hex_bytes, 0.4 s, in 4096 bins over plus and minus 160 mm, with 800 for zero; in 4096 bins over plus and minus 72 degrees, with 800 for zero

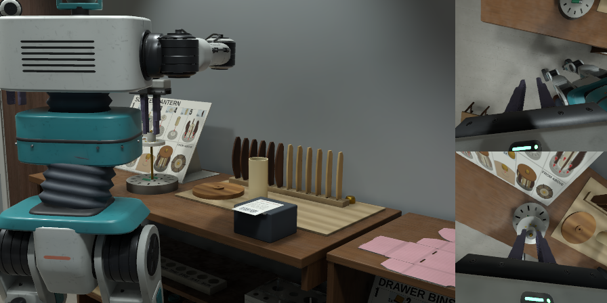R -247 289 1830, 0 100 0, 93 0 -37, 26. L -613 174 1658, 0 100 0, 92 0 -39, 30. Base. Camera 482, 0 19 98, 100 0 0

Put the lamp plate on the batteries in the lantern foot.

7FE7FCB95800800800DB6800800800800800800C49800800800
